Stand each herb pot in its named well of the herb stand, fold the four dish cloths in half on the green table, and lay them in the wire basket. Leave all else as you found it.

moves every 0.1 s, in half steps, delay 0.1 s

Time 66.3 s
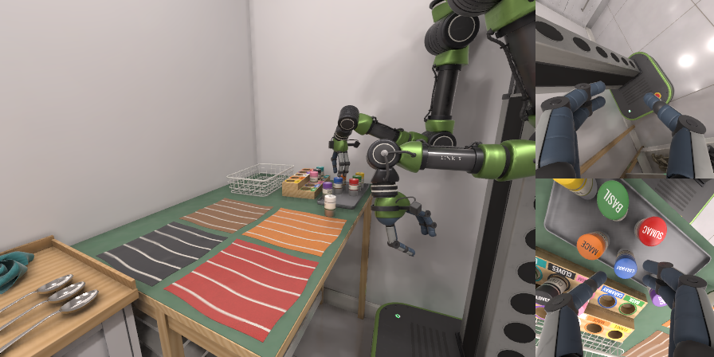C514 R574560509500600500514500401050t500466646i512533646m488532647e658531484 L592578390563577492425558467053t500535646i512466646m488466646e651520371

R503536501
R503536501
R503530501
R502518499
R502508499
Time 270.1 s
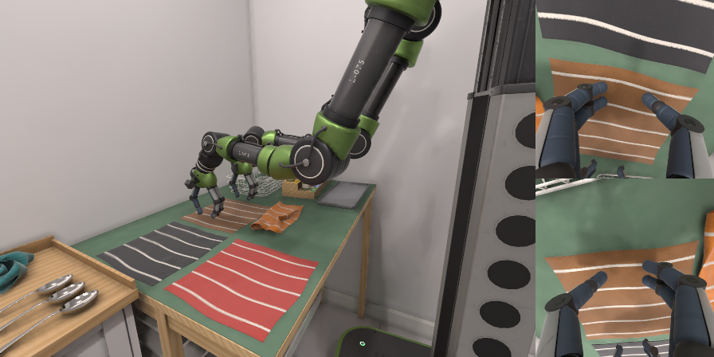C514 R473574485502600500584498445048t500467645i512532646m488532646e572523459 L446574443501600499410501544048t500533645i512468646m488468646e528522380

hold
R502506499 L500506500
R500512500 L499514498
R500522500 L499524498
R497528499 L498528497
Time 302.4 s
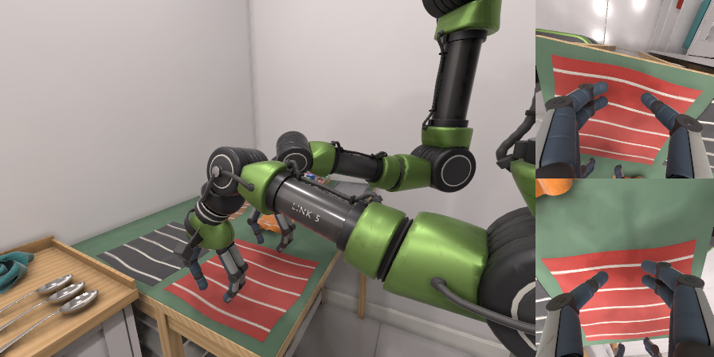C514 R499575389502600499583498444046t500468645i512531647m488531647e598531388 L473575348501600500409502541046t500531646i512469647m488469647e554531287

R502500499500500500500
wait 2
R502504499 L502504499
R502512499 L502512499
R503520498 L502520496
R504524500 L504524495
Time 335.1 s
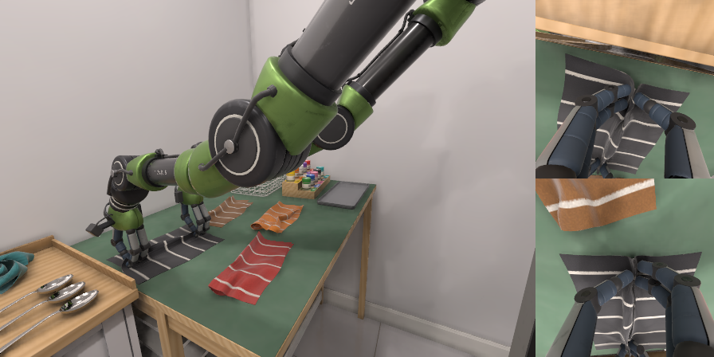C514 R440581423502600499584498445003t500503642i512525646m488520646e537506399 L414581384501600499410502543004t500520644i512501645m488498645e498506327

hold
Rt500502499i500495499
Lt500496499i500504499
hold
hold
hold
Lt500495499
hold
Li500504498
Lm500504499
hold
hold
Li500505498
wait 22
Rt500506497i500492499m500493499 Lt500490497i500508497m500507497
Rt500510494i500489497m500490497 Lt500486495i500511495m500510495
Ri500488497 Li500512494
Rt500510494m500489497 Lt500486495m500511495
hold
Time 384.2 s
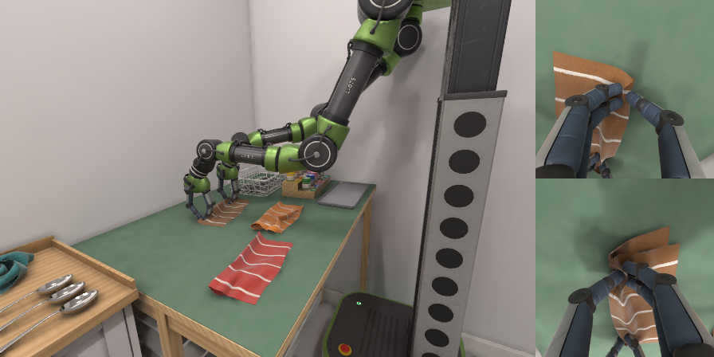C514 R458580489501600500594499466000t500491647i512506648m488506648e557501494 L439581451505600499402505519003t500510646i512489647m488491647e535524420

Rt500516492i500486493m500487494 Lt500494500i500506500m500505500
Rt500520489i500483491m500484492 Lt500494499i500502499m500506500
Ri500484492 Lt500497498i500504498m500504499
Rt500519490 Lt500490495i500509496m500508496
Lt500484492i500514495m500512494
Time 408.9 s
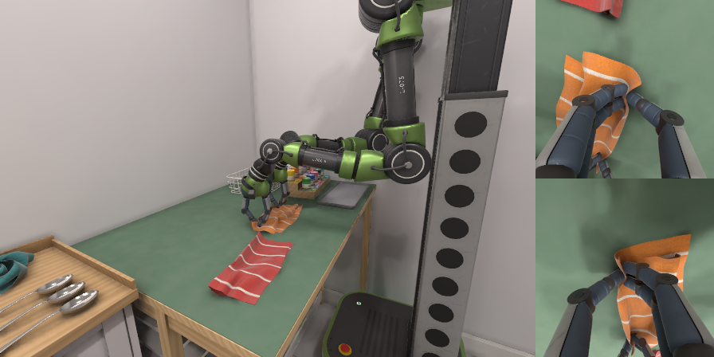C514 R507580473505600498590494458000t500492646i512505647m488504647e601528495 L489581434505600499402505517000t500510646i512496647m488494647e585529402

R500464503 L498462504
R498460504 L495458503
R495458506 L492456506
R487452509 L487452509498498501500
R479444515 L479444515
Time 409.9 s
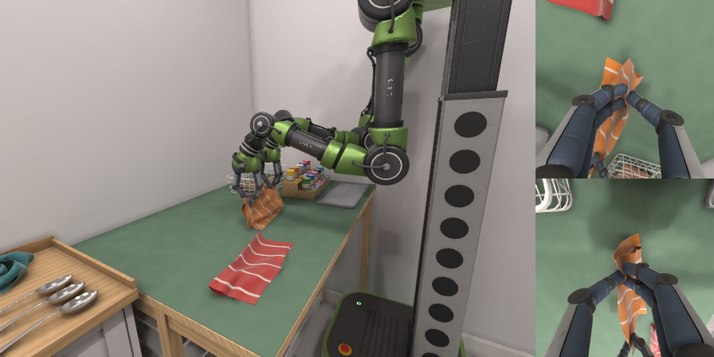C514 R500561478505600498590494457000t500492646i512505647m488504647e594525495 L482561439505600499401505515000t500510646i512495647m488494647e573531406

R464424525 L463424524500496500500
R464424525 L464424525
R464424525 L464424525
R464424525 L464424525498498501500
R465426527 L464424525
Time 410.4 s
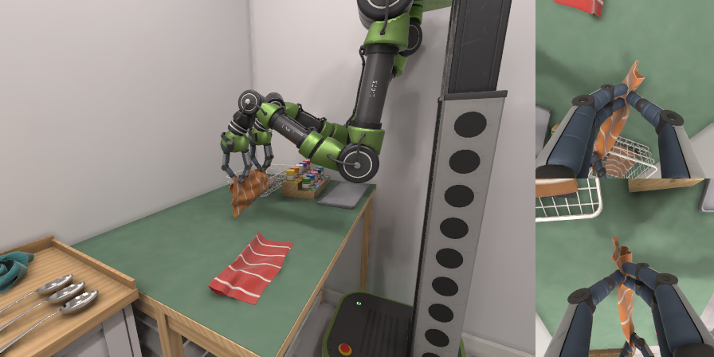C514 R492545483504600498590495457000t500492646i512505647m488504647e583521494 L474545444505600499401505513000t500510646i512495647m488494647e558530413

R469426532502502499500 L466426531497496500500
R473430541 L472428540
R485436555502504499500 L483436556499502498500
R496446571499506498500 L495444569500506500500
R514460586499508498500 L512460587502512499500
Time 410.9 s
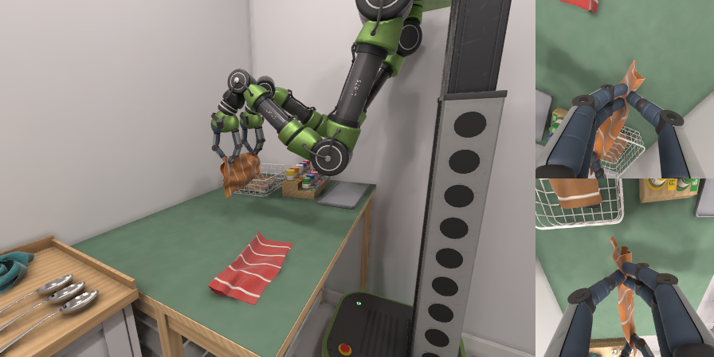C514 R485530490505600498590495456000t500492646i512505647m488504647e573515495 L467530451505600498401505511000t500510646i512495647m488494647e543526421

R528476598499508498500 L525476598502514499500
R538488603499508498500 L534488603502516499500
R542494605500510497500 L539494604500516500500
R542496605500510497500 L541496603499516498500
R542498605502510499500 L541498603500514497500
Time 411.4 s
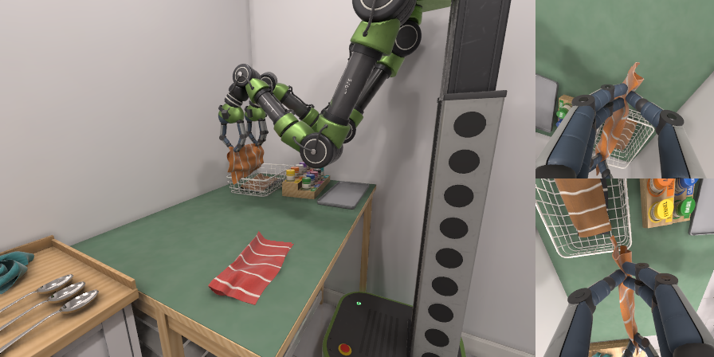C514 R489525510506600497587493451000t500492646i512505647m488504647e573516503 L471525471505600498402506521000t500510646i512496647m488494647e539523430

R544498604500510497500 L541498603500514497500
R543498602500510497500 L541498603502514499500
R543498602500510497500 L541498603502516499500
R543498602500508497500 L541498603502516499500
R543498602500508497500 L541498603502516499500
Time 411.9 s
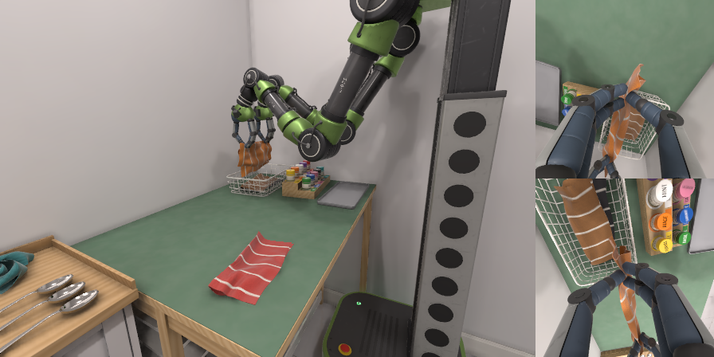C514 R498525532507600496583492444000t500492646i512505647m488504647e577518512 L479524493506600497405507532000t500510646i512496647m488494647e539520440

R543496602502510499500 L539498604502516499500
R543496602502510499500 L539500604502516499500
R542496600502510499500 L540498602502514499500
R540498594500508497500 L538498596502514499500
R536498585499508498500 L533498585502512499500
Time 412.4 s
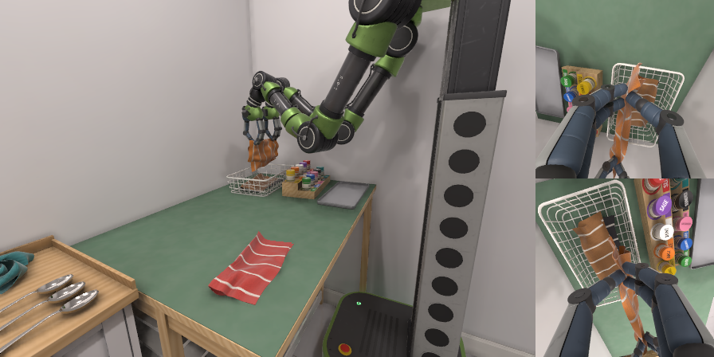C514 R507524556508600496578491438000t500492646i512505647m488504647e581518522 L488524517507600496410508543000t500510646i512496647m488495647e540514453

R526498565 L526500565502510499500
R518498543500504500500 L518500543502508499500
R511498522502502499500 L511500522
hold
hold
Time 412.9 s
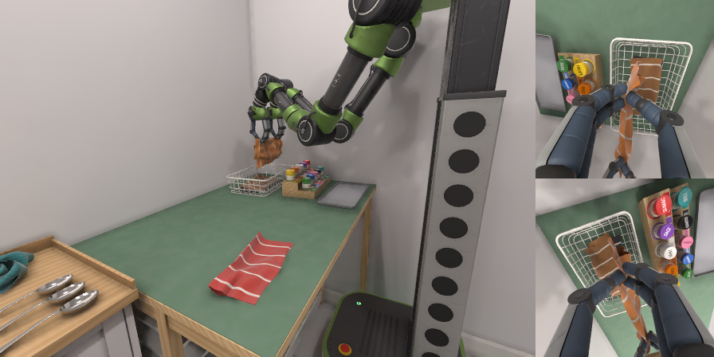C514 R511524567509599495576490436000t500492646i512505647m488504647e582518526 L492524528508600496413509549000t500510646i512496647m488495647e540511458

hold
hold
hold
R500498497 L499498496
hold
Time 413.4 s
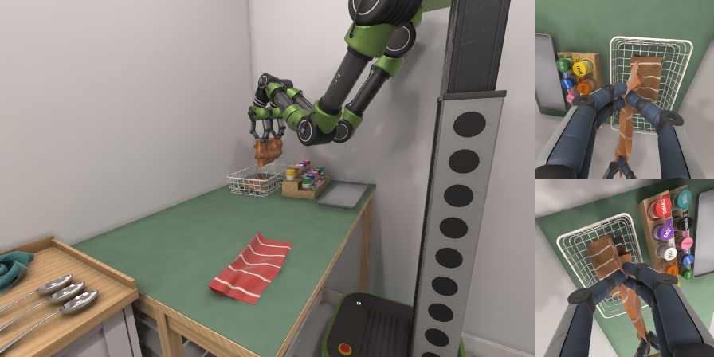C514 R512524567509599495576490436000t500492646i512505647m488504647e582518526 L492524529508600496413509549000t500510646i512496647m488495647e540511458

R501498494
L501500494
hold
hold
L500498497
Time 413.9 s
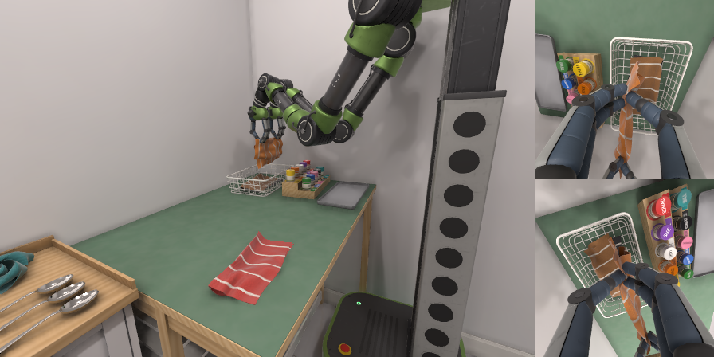C514 R512524567509599495576490436000t500492646i512505647m488504647e582518526 L492524528508600496413509549000t500510646i512496647m488495647e540512458

hold
hold
R502506499 L502506496
R503516498 L507516495
R507534495 L513534491499500498500
R510548493499500498500 L519548489
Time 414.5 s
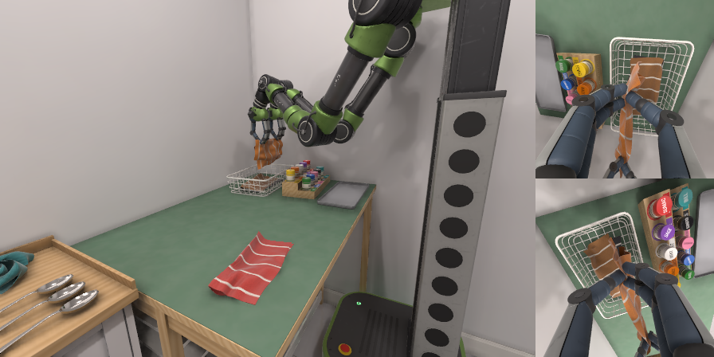C514 R512527567509599495576490436000t500492646i512505647m488504647e583519525 L492527528508600496413509549000t500510646i512496647m488495647e541513457

R513560494 L522560487
R513564494 L522564487499500498500
R514564492 L524564485
R517562490 L524562485500500497500
R518560487 L526560484500500497500
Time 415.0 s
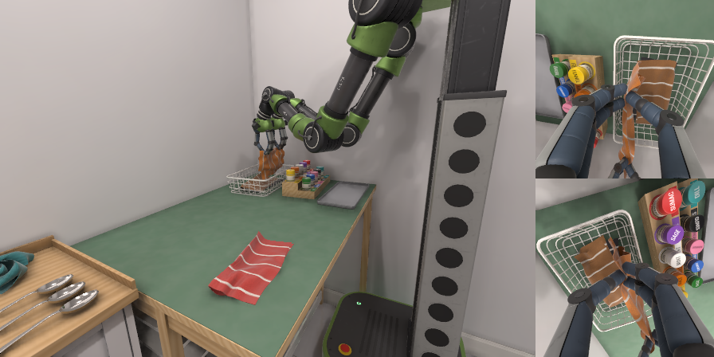C514 R514540565510599494576489436000t500492646i512505647m488504647e590523522 L497540526509599495413510549000t500510646i512496647m488495647e546518450

R518558487 L523560484
R510558493 L513558491499500498500
R499556498 L500558497
R485550506 L483550507
R473542514 L470544514
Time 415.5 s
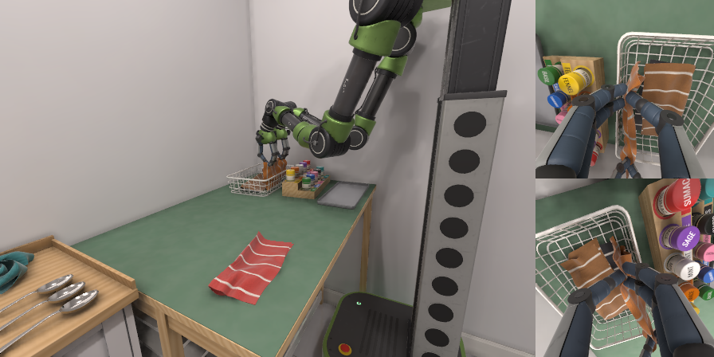C514 R516551564510599495576489436000t500492646i512505647m488504647e595525519 L500551524510599495413512549000t500510646i512496647m488495647e548520447

R466536517500500500500 L461538518
R464534518 L459536519
R466534517 L458534520501500502500
R466534517 L459534519
R464534518 L458534520
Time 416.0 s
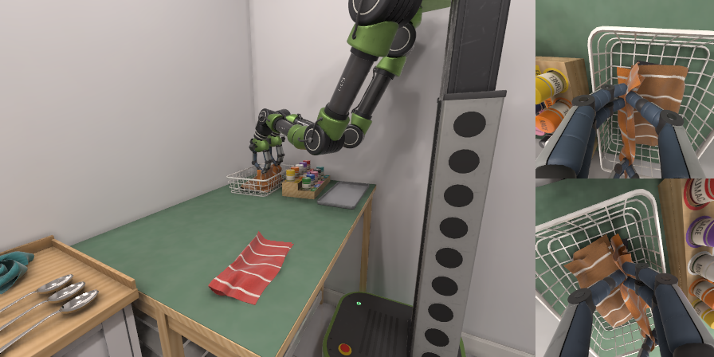C514 R508560568511599494576488436000t500492646i512505647m488504647e590523521 L490561529510599494413512549000t500510646i512496647m488495647e544517450

R464534518 L459536519
R464534518 L458534520
R466534517 L459534519502500503500
R466532517 L459532519
R467530516 L461532518
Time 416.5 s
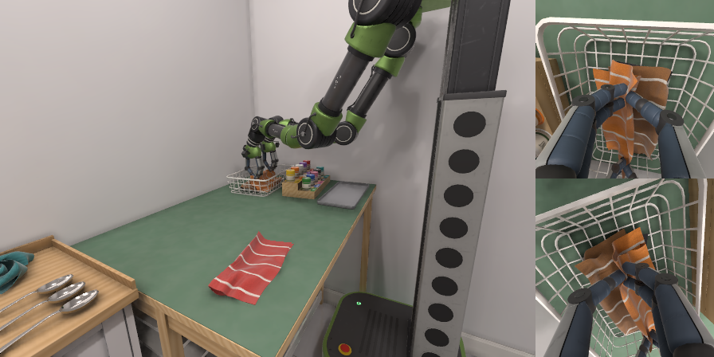C514 R501567572511599494576488436000t500492646i512505647m488504647e585520524 L482568533510599495413511549000t500510646i512496647m488495647e540513454

R469526515 L463528517
R470524514502500503500 L467524516502500503500
R475520510 L472518512
R481514508 L478514511
R488506504
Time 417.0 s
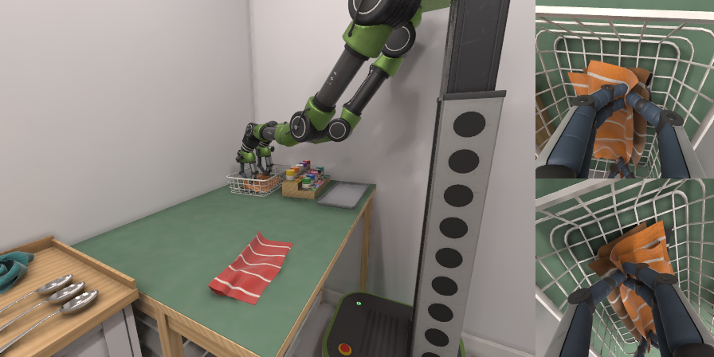C514 R494573575510599495576489436000t500492646i512505647m488504647e580516527 L475573537508600495413510549000t500510646i512496647m488495647e535508459

R496502501
hold
L500498497
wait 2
R505490497 L504490495
R508482494501500502500 L510482493501498502500
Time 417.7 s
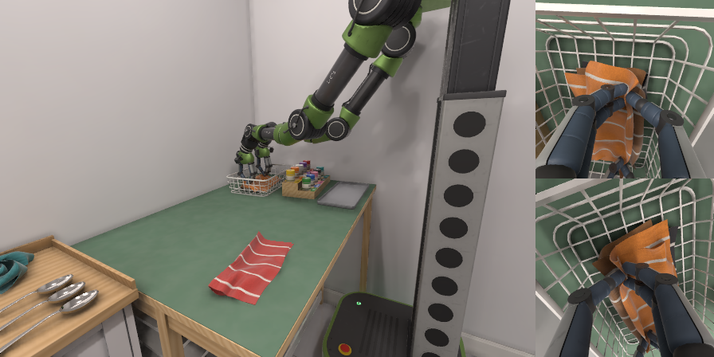C514 R493574576509599495576490436000t500492646i512505647m488504647e579515527 L474574538508600496413509549000t500510646i512496647m488495647e533507460

R514468492 L516468488
R519458489502500503500 L521456488502500503500
R524450488 L524446485
R525446487502500503500 L526446484
R525446487 L526444484501500502500
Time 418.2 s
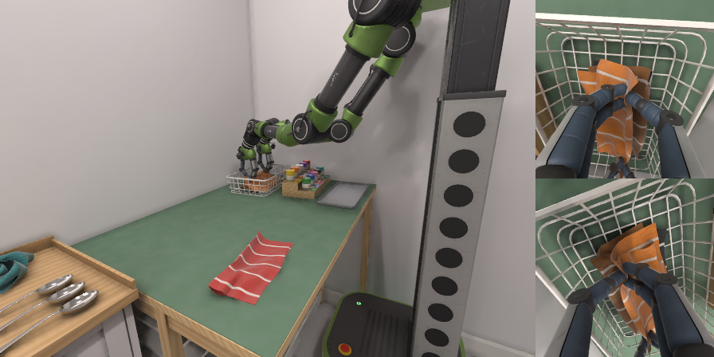C514 R496567575508600496576492436000t500492646i512505647m488504647e582518526 L476568536506600497413507549000t500510645i512496647m488495647e537510457

R522446487501500502500 L527446486
R521446488501500502500 L524444488501500502500
R517446490502500503500 L521444488
R507446495502500503500 L508444494501500502500
R494448502502500503500 L497448500502500503500
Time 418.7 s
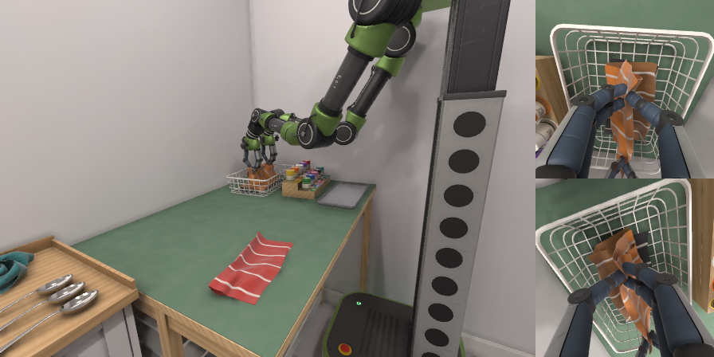C514 R500556572506600497576494436000t500492646i512505647m488504647e585520524 L481557534505600498413506549000t500510645i512496647m488495647e540514454

R480454509502500503500 L483456507
R467462516502500503500 L474464511501500504500
R462470519502500503500 L466468514501500504500
R458474520502500503500 L463474517501500504500
R458476520502500503500 L461474518502500503500
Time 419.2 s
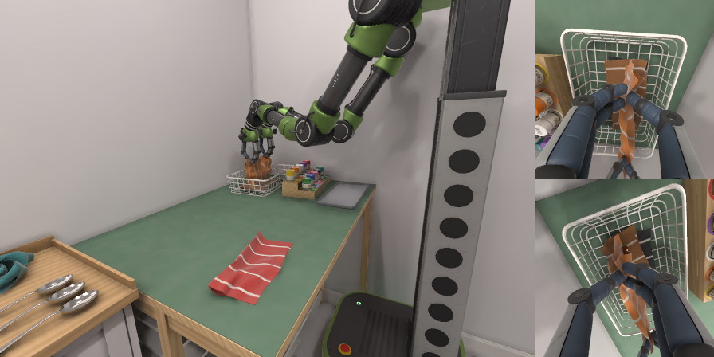C514 R496547575503600499577497436000t500492646i512505647m488504647e581517526 L478548535503600498413503549000t500510646i512496647m488495647e538511457

R458474520502500506500 L463476517502500503500
R466478517 L470478514502500503500
R475484513 L477484509502500503500
R486490508501502502500 L486490505
hold
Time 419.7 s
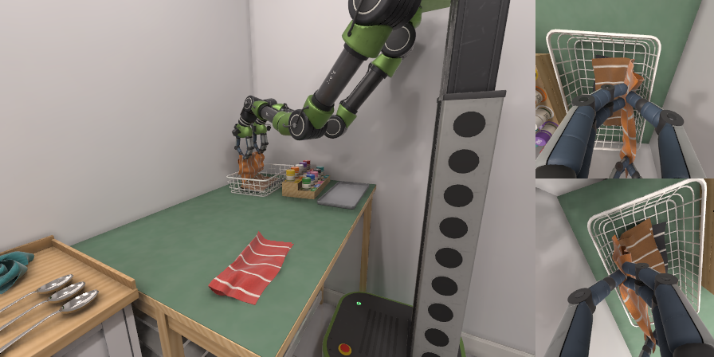C514 R487543579500600499577499436000t500492646i512505647m488504647e575512529 L471543539501600500413501549000t500510645i512496647m488495647e534506461

L499496498
hold
hold
hold
hold
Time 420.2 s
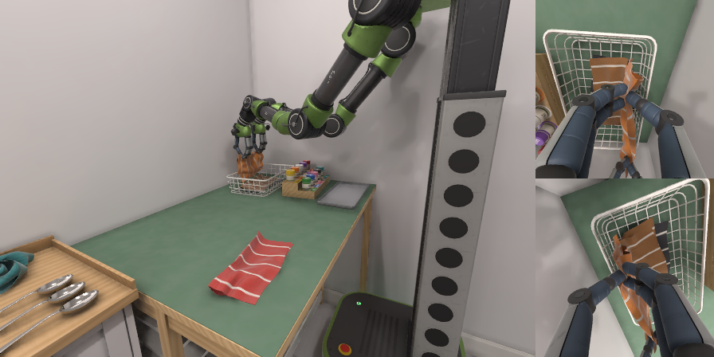C514 R486543579500600500576500435000t500492646i512505647m488504647e574512530 L470543539500600500413500549000t500510645i512496647m488495647e533506461

hold
hold
hold
hold
hold
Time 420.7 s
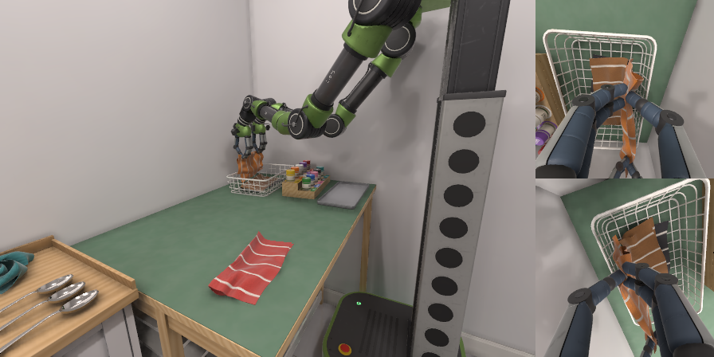C514 R486543579500600500576500435000t500492646i512505647m488504647e574512530 L470543539500600500413500549000t500510645i512496647m488495647e533506461

hold
hold
hold
hold
R497504500502500503500 L499502498502500503500
R494514502503500505500 L497506500503500505500
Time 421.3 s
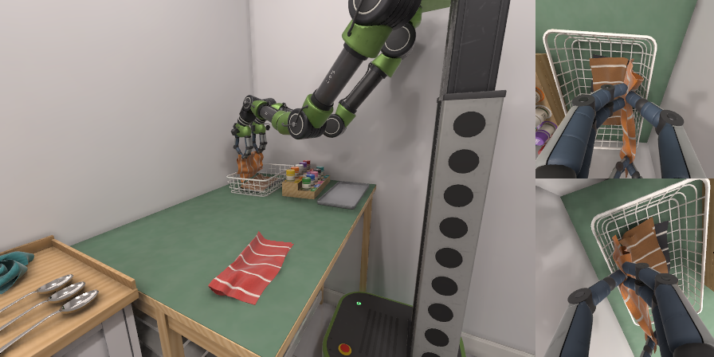C514 R486543579500600500576500435000t500492646i512505647m488504647e574512530 L470543539500600500413500549000t500510645i512496647m488495647e533506461

R491524504506500508500 L496510501504500509500
R491530504507500510500 L496512501505500511500
R500532500505500511500 L503516498505500511500
R511530492505500511500 L513518491505500511500
R527526486505500511500 L526520484507500510500
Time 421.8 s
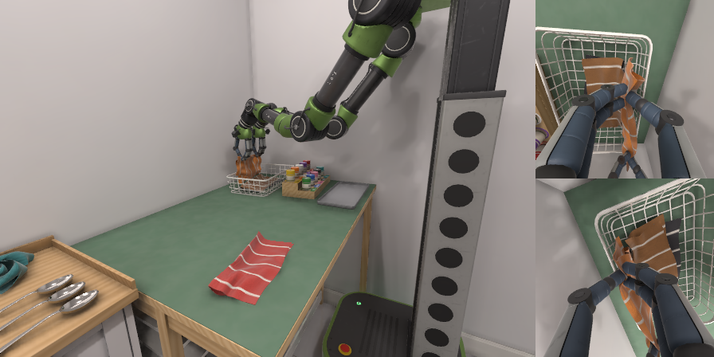C514 R485548580494600503576507436000t500492646i512505647m488504647e576514528 L469546540494600503413493549000t500510645i512496647m488495647e535508459

R535522480506500508500 L535520480506500508500
R541522478505500507500 L540522477505500507500
R543524477503500505500 L540524477502500506500
R543528477 L537532479
R543532477 L535536480
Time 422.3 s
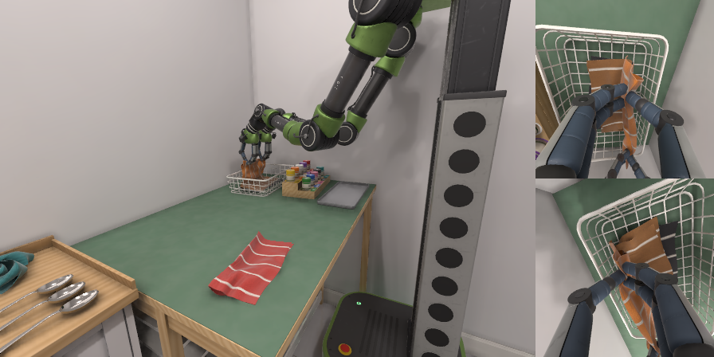C514 R492554577488599506576513436000t500492646i512505647m488504647e586520523 L476550536488599506414486549000t500510645i512496647m488495647e542515453

R543534477 L535540480
R543536477 L533540481
R543536477 L533542481
R541534478 L533542481
R541534478 L533542481
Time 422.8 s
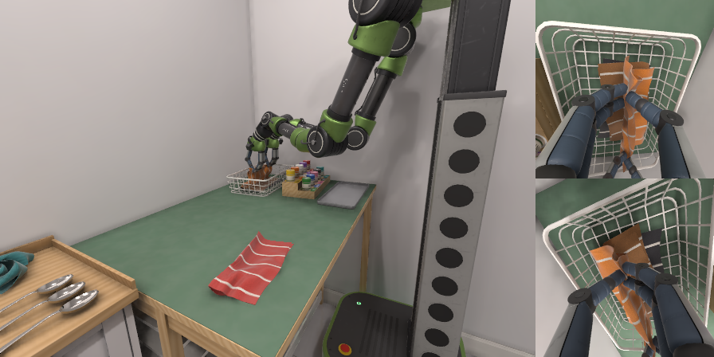C514 R501561572488599506576513436000t500492646i512505647m488504647e595525519 L483559533488599506414486549000t500510645i512496647m488495647e547520447

R541534478 L533542481
R540534477 L532540482
R537528479499500498500 L532536482500500497500
R532522482 L527528486
R525516487 L522522487
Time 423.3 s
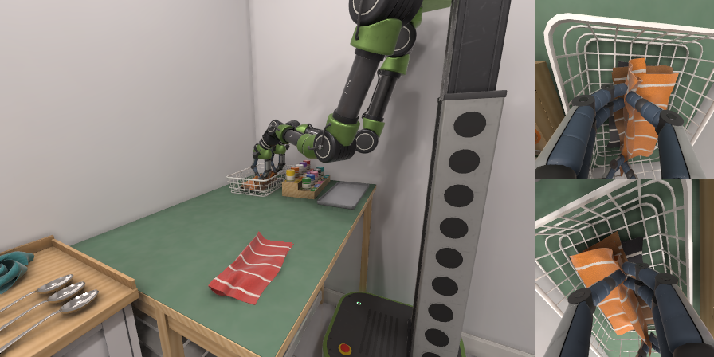C514 R509568568488599506576513436000t500492646i512505647m488504647e604528514 L489568529488599506414487549000t500510645i512496647m488495647e551523442

R516508491499500498500 L513514491499500498500
R508504494 L508506494
hold
hold
hold
L498498501498500497500t500483492m500514493
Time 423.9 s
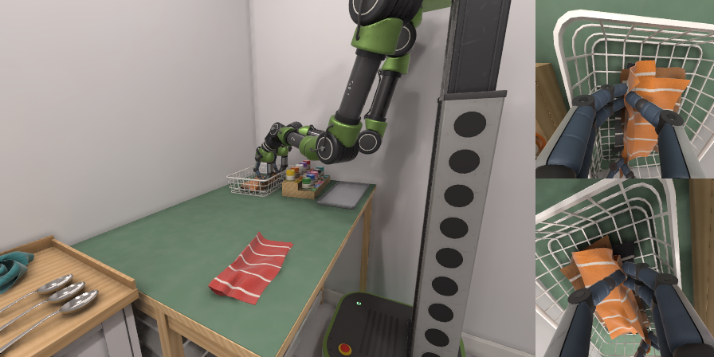C514 R511570567489599505576512436000t500492646i512505647m488504647e607529513 L492570528489599506414488549000t500510645i512496647m488495647e553524440

L495500503498500494500t500493495i500503497m500504496
L493500505496500491500t500512499i500484500m500485499
L493502505496500491500t500522500i500476500m500477500
L492500506496500491500t500526502i500477501m500477501
L495502506496500491500i500480500m500480500
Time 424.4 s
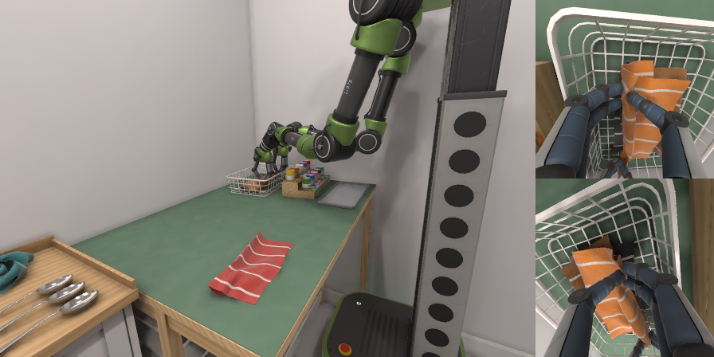C514 R511570567489599505576512436000t500492646i512505647m488504647e607529513 L491571529493600504413492549016t500518644i512485646m488485646e551523442

L493500507496500491500t500509500m500488500
L493500505496500491500i500493500
L493500505496500491500
L493500505494500492500
L495502506494500492500
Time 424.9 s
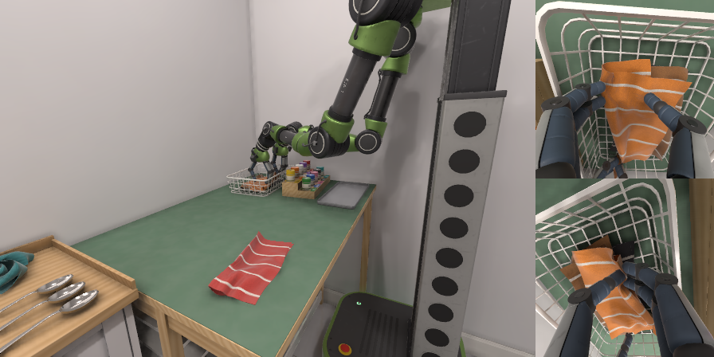C514 R511570567489599505576512436000t500492646i512505647m488504647e607529513 L489571530500600500413500549054t500536645i512465647m488465647e547520446

L495500506496500491500
L493500505496500491500
L493500505496500491500
L492502506496500491500
L493502505496500491500
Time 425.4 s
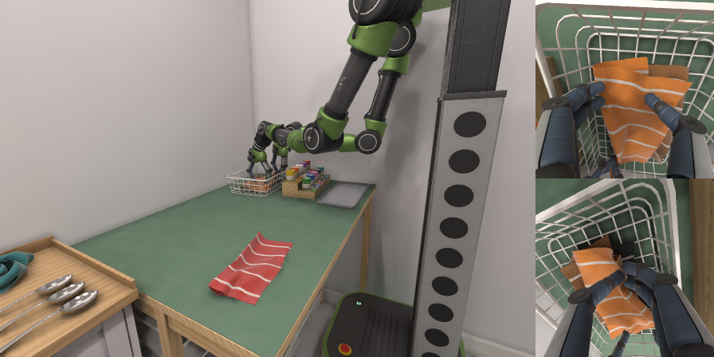C514 R511570567489599505576512436000t500492646i512505647m488504647e607529513 L488572532507600497413508549054t500536645i512465647m488465647e544517451

L495500506495500489500
L495500506495500489500
L493500507496500491500
L493502505496500491500
hold
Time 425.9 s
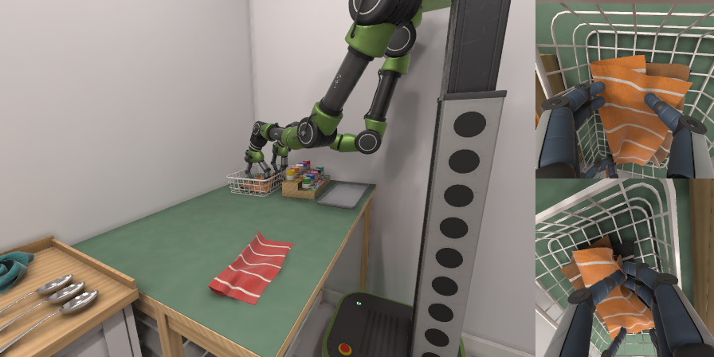C514 R511570567489599505576512436000t500492646i512505647m488504647e607529513 L487572534515599493414516548054t500536645i512465647m488465647e540513455

hold
hold
hold
L502498496t500492500i500508500m500509500
L504500495t500488500i500512500m500512500
L505502494t500491500i500508500m500508500
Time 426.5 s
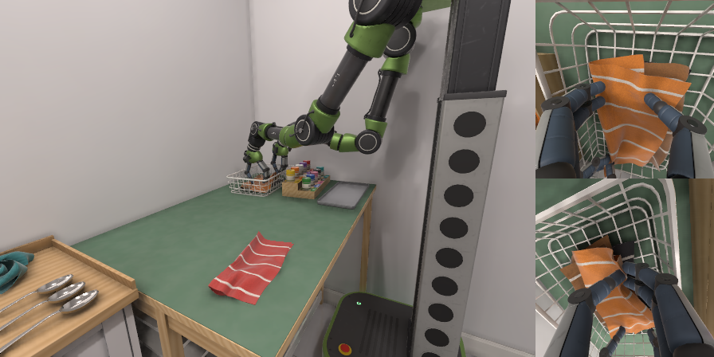C514 R511570567489599505576512436000t500492646i512505647m488504647e607529513 L486573534517598492414519548052t500535645i512466647m488466647e538511457

L507502493t500495499i500504499m500504499
L506502491t500497500i500503500m500503500
L506502491t500495499i500504499m500504499
L506502491t500489497i500508498m500509498
L506502491t500498500i500501500m500502500
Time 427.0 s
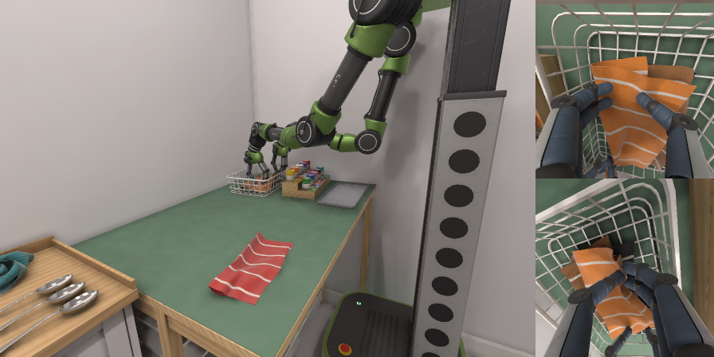C514 R511570567489599505576512436000t500492646i512505647m488504647e607529513 L487573533517598492414519548031t500524645i512476646m488476646e539512456

L506502491t500502501m500499501
L504502492t500505502
L504500495
hold
hold
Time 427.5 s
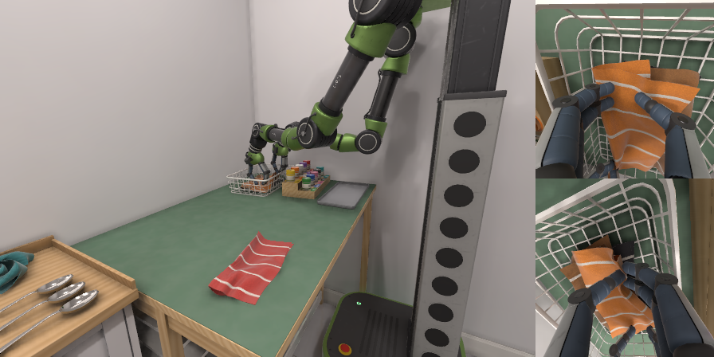C514 R511570567489599505576512436000t500492646i512505647m488504647e607529513 L488574532517598492414519548029t500523645i512478646m488478647e540513454

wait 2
L500502497
L500506497
L500510497
L499512498
L494508502
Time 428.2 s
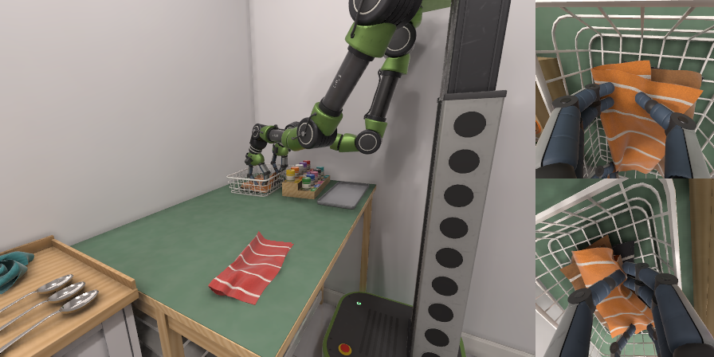C514 R511570567489599505576512436000t500492646i512505647m488504647e607529513 L488575531517598492414519548029t500523645i512478646m488478647e540513454

L489504505
L487498506
L486498505
L486498505
L485498506
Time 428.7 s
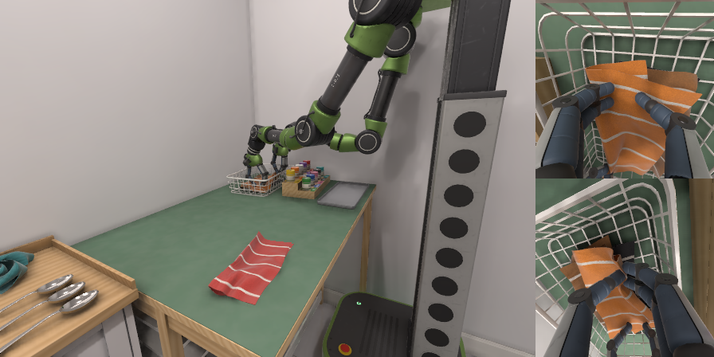C514 R511570567489599505576512436000t500492646i512505647m488504647e607529513 L486576533517598491414519548029t500523645i512478646m488478647e538512456

L485498506
L486498505
L487498506
L487496506
L492490503
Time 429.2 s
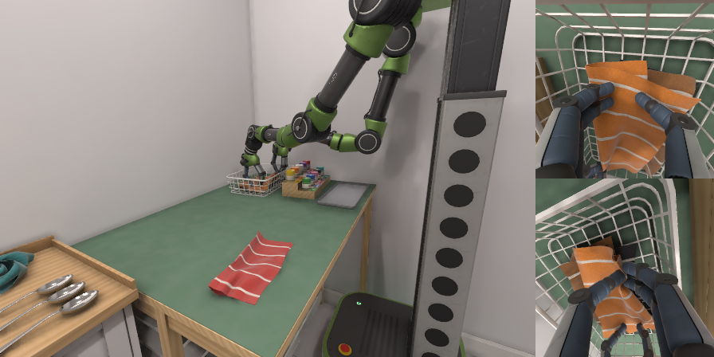C514 R511570567489599505576512436000t500492646i512505647m488504647e607529513 L482576534517598491414519548029t500523645i512478646m488478647e536509458

L497486500
L505484497501500504500
L511486492503500508500
L519490489506500513500
L523494484508500514500
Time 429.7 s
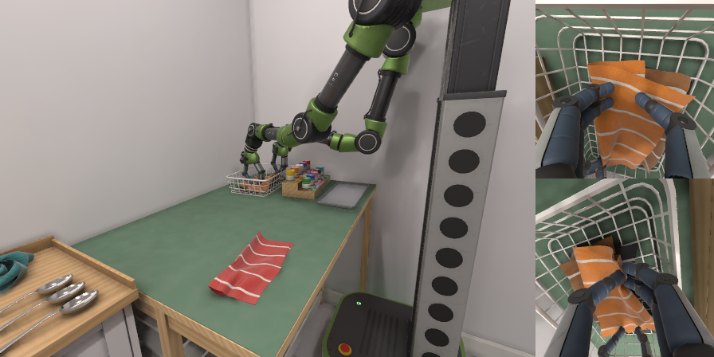C514 R511570567489599505576512436000t500492646i512505647m488504647e607529513 L482574534515599492414516548029t500523645i512478646m488478647e536509458

L521496485508500514500
L516496488505500511500
L510498493
L505498497502500503500
hold
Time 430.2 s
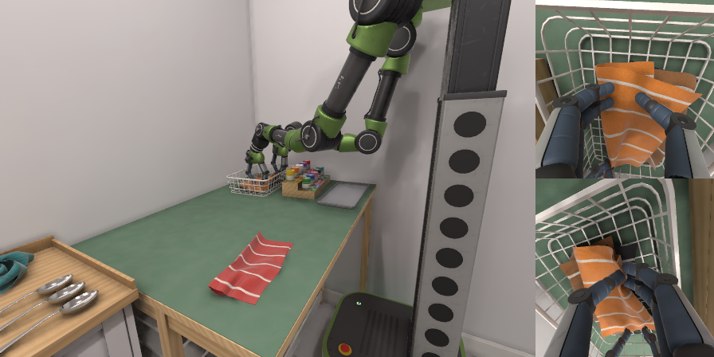C514 R511570567489599505576512436000t500492646i512505647m488504647e607529513 L485573532507600497413507549029t500523645i512478646m488478647e542516452

hold
hold
R499496498 L504496499500500497500t500496500i500503500m500504500
R497494500 L508492501499500496500i500504500
R494490502 L512486504499500491500t500499500i500501500m500501500
R492488503 L516484506499500488500t500496499i500503500m500504499
